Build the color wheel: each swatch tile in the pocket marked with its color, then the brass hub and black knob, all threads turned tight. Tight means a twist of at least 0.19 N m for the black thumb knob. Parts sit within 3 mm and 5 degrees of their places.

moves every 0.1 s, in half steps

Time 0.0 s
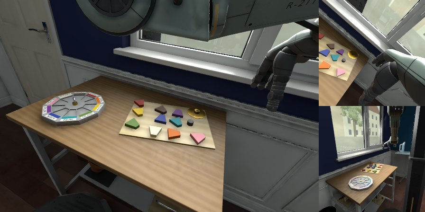C533 R576539332500600500530500595115t519487648i527625649m505626650r484626645e487496308

hold
Rm500498500
Ri497500500m500477498r500488501
Ri495500500m501448482r500451492
Ri493500499m502436455r502430465
Rm502453450r503440438
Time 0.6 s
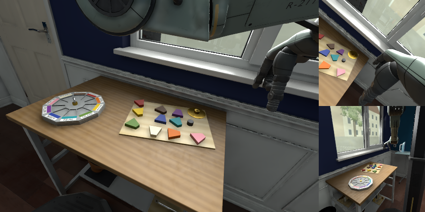C533 R576539332500600500530500595087t519487648i521622649m506563619r484563624e487496308

Rm502480464r504472445
hold
Rm500498492r500500491
Ri500501500m500500494
R496502501t500503501i500497500m500500496
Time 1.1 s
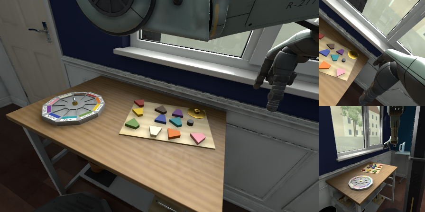C533 R576539332500600500530500595081t520487648i520621650m508553590r487548580e487496308

R492508503t500507501i500494500
R476522509500498500500t500510501i500491500
R458540518500496500500t500511500i500490500
R439556525500496500500t500510500i500490500
R424562530500496500500t500510500i500495500
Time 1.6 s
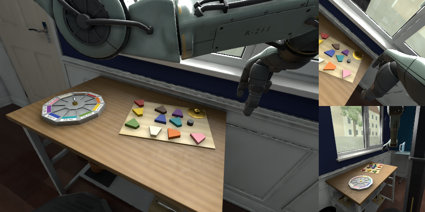C533 R565549337500600500528500596058t520502649i520606650m508553590r487548580e478505309

R416564533500494500500t500505500i500495500
R416564533500494500500t500505500
R418564532501494502500t500501500i500498500r500500499
R417566531501494502500t500508500i500492500m500500498r500500498
R416566531t500501500i499500500m500499500r500500499
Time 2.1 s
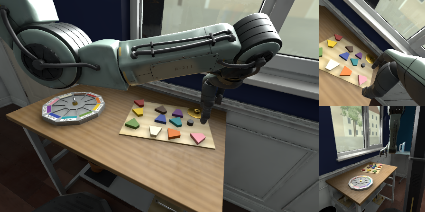C533 R541567345500600500523500597047t520510649i520599650m508553589r487548579e457522313

R416564533500496500500t500504500i500497500m500499500
R416564533500494500500t500499500i500504500m500500501r500500501
R416566533501494502500
R418566532501494502500
R418564532500494500500
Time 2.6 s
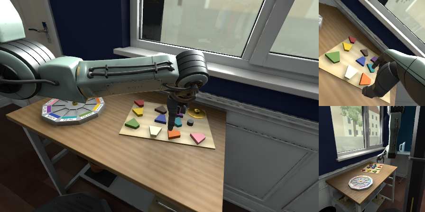C533 R518585355500600500518500598048t520510649i520603650m508552590r487548580e435531316

R425562528500496500500
R434556524500496500500
R453542517500496500500
R476524509
R491510503
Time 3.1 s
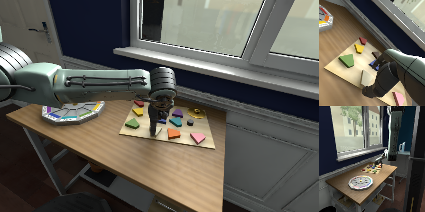C533 R506597359500600499515501599048t520510649i520603650m508552590r487548580e421534315

hold
hold
R500502500t500501500
R500508500t500504500i500497500
R502514499t500505500i500495500
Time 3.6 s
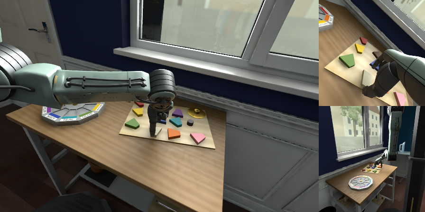C533 R505598359500600499515500599046t520512649i520601650m508552590r487548580e421534315

R502520499500498500500t500505500
R500524500t500504500i500495500
R500520500t500504500i500495500
R500516500t500504500i500495500
R500510500t500504500i500495500
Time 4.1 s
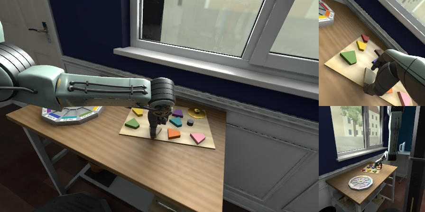C533 R505603359500600499514501599035t520519649i520593650m508552590r487548580e422534316

Rt500504500i500495500
Rt500504500i500495500
Rt500504500i500495500
Rt500501500i500498500
Rt500506499i500493499m500500498r500500498
Rt501511498i501489498m500499496r500500496
Rt501512498i501487498
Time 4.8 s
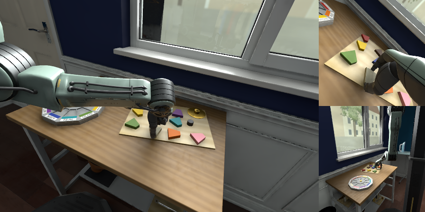C533 R505604359500600499514501599029t520522649i520589650m508552587r487548577e422534316

R500498500t501514498i502486498m500500496r500500496
R500488500m500500496r500500497
R500474500m500500496r500500497
R496450501m500500496r500500497
R491432503501498502500
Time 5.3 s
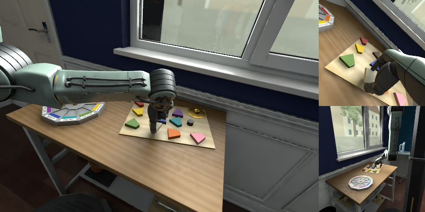C533 R505595360500600500514500599029t520522649i520588650m508552581r487548572e421534315

R474442512501492502500m500500496r500501497
R455464521500484500500
R431484532501480502500
R414494538501478502500m500501498r500501498
R406500541499476503500
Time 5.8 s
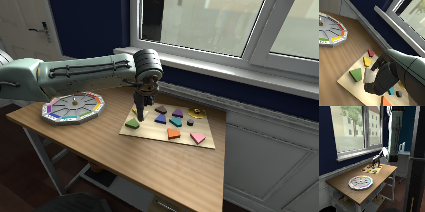C533 R488588367500600499498501600029t520522649i520588650m508552577r487550569e412535315

R405500544499476503500
R403500544501476502500m500501499r499502499
R403502544501474502500
R403502544501474502500
R403500544501476504500
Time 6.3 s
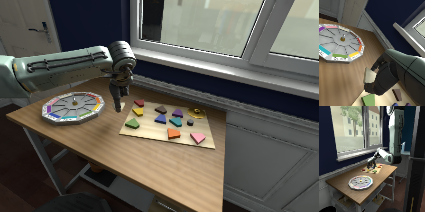C533 R461588379500600498474502597030t520522649i520588650m508554576r486552567e401534310

R403500544501476504500
R404500546501476502500
R402500547501476502500
R402500545501476504500
R401500543501476504500
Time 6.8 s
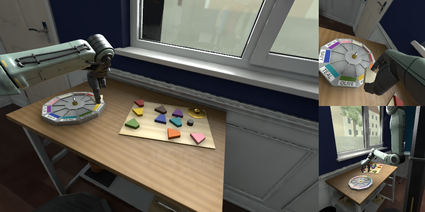C533 R434588391499600497452502588030t520522649i520588650m508554576r486552567e398534303

R402500545503476501500
R401500543503476501500
R400500541503476503500
R399500539503476503500
R403500538503476501500
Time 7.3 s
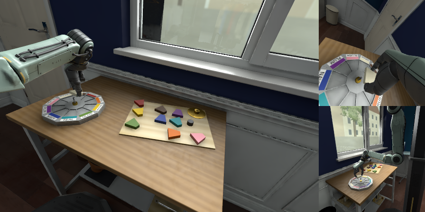C533 R406588402501600497433502575030t520522649i520588650m508554576r486552567e403534302

R416500533503478501500
R431500528505482502500
R457500516503488503500
R479500506503492503500
R492500503
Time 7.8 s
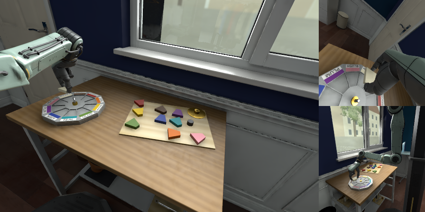C533 R393588407500600500424501565030t520522649i520588650m508554576r486552567e406534306

R498500501
hold
hold
R502510499
R501524497500502500500
R501536497
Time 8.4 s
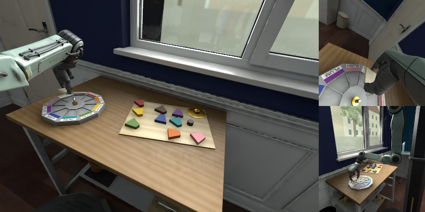C533 R393591407500600500425500566030t520522649i520588650m508554576r486552567e406534306

R500540500
R500536500
R500526500
R500518500
R500512500
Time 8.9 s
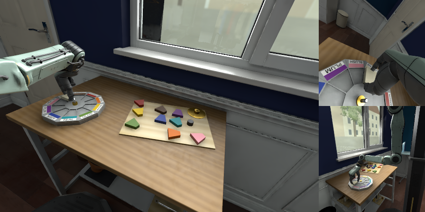C533 R393600406500600500425500566030t520522649i520588650m508554576r486552567e406534306

hold
hold
hold
Rt501507499i501493499
R500500500500498500500t501500500i500499500
Rt500499500i500501500
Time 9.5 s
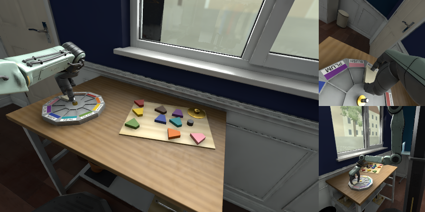C533 R393600407500600500424500565032t520521649i520589650m508554576r486552567e406534306

hold
R500498500t499500500i500501500
R500496500t500499500i500501500
R500486500t500495500i500505500m500500501r500500501
R500474500500502500500i500506500m500499506r500498505
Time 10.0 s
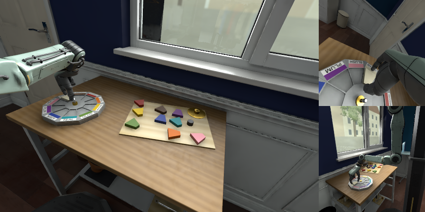C533 R393598407500600500424500565036t520518649i520593650m508554576r486552568e406534306

R500462500t500498500i500504500m500498509r500499506
R500458500m500498509r500499506
R500462500m500500507r501499506
R500472500m500501505r501498505
R500484500r500498504
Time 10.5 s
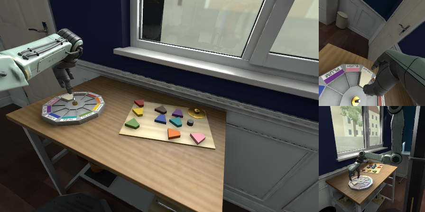C533 R393589407500600500425500566038t520517649i520595650m508552588r487549578e406534305

hold
Rm500500501
Rr500500501
hold
B500500496
B500500489
B500500481
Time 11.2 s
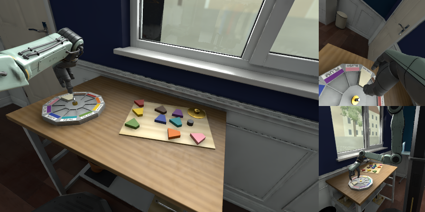C533 R395588407500600500426500567038t520517649i520595650m508552590r486548580e406534306

B500500474
R502500499 B500500467
B500500460
B500500454
B500500449
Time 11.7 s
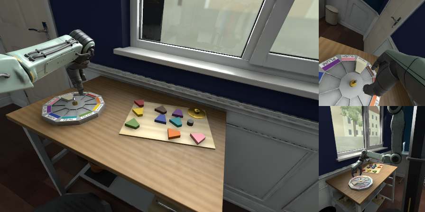C533 R410588406500600500435500576038t520517649i520595650m508552590r486548580e407534305

B500500444
B500500440
R502500499 B500500437
B500500436
B500500434
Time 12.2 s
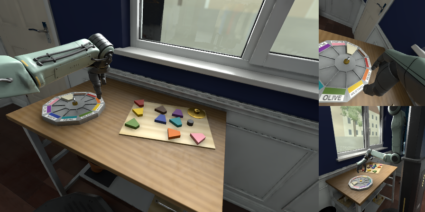C533 R436588401500600500455500589038t520517649i520595650m508552590r486548580e410534303

B500500434
B500500434
B500500435
B500500437
B500500441
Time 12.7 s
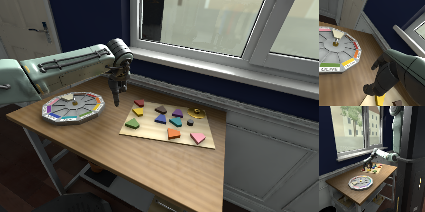C533 R462588389500600500478500598038t520517649i520595650m508552590r486548580e412534301

B500500445
B500500450
B500500455
B500500461
R499500503 B500500467
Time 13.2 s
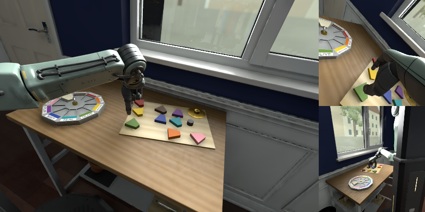C533 R478588376500600500497500600038t520517649i520595650m508552590r486548580e413534298

B500500474
B500500482
B500500490
hold
hold
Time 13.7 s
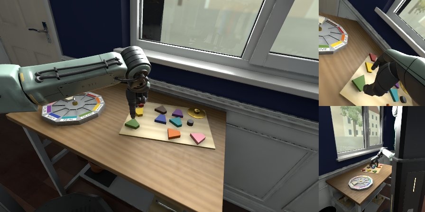C533 R483588371500600500503500600038t520517649i520595650m508552590r486548580e413534298

R501500508500496500500t500499500 B500500500
R503502518500490500500t500496500i500504500
R505508543500478500500
R507518566500466500500
R509530576500460500500
